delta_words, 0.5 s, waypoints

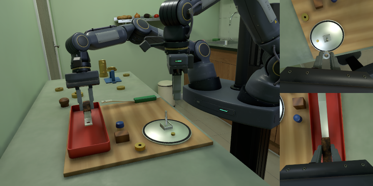R -202 261 695, 9 94 -32, -96 0 -27, 25. L 96 198 590, 0 100 0, 6 0 100, 19. Base. Camera 332, -2 30 95, 100 6 0

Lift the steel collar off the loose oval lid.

R down 36 away 1 tipaway 0 close 25 L right 0 close 19 B500500500
